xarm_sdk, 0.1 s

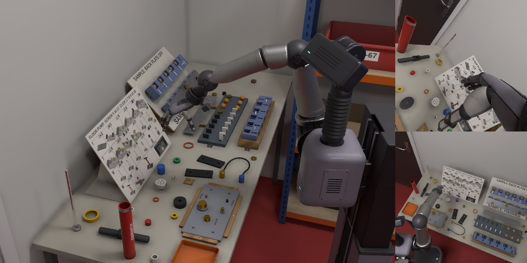R 515 -189 297, 0 0 -100, 100 0 0, 81, tips 13 -10 103, 18 89 104, 3 89 105, -11 90 102. Base. Camera 400 1149 1126, 3 -85 -53, -100 -4 0
arm.set_servo_cartesian([515.2, -189.4, 297.4, 180.0, -0.1, 90.1])
arm.set_gripper_position(850)
arm.move_thumb(12.5, -10.1, 103.4)
arm.move_index(17.7, 88.6, 104.4)
arm.move_middle(3.3, 89.3, 105.3)
arm.move_ring(-10.5, 89.6, 102.2)
base.move(0.0, 0.0, 0.0)

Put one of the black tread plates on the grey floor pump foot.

arm.set_servo_cartesian([506.0, -206.3, 270.2, 180.0, -0.2, 96.3])
arm.set_gripper_position(663)
arm.move_thumb(12.6, 2.5, 104.5)
arm.move_index(17.7, 75.5, 105.6)
arm.move_middle(3.3, 76.7, 105.3)
arm.move_ring(-10.5, 77.0, 102.2)
base.move(0.1, 0.1, 0.0)
